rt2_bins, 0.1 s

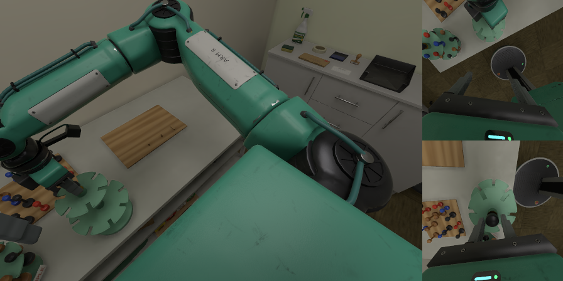R 505 66 255, 1 0 -100, -97 -23 -1, 37. L 344 124 426, 1 -1 -100, -59 -81 0, 93. Base. Camera 108 -53 683, 44 -45 -78, -71 -70 0

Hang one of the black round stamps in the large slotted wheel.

0 128 128 135 128 128 128 155 141 127 121 125 124 139 107 128 128 128
